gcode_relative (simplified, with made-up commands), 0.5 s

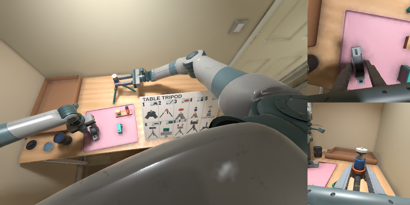R 713 -7 938, 30 94 -14, 95 -31 0, 40. L 476 242 838, -1 0 -100, 9 -100 0, 48. Base. Camera 117 -26 1611, 44 -20 -87, -40 -92 0

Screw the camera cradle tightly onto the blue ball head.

T1 G91 G1 X0.0 Y0.0 Z0.0 A0.0 B0.0 C0.0 S30.6
T2 G91 G1 X0.6 Y-0.3 Z-6.2
